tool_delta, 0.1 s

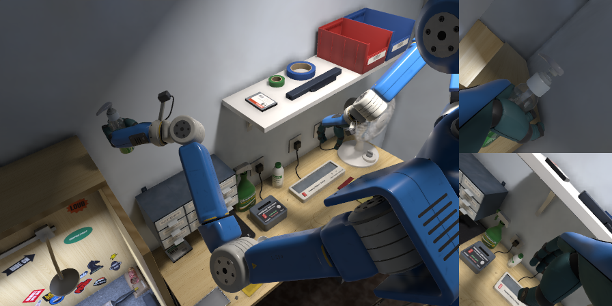R 286 768 886, 0 100 0, -65 0 76, 40, tips 15 19 125, 21 74 125, 4 74 125. L -352 475 685, -70 3 72, 71 -11 69, 0, tips 13 -42 122, 19 -35 76, 5 -33 73. Base. Camera 1975, -6 66 75, 100 9 0

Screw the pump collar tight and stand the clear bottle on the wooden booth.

R500500500t500500500i500500500m500500500 L534450525509501500500t500493498i500501494m501499496 B500500500
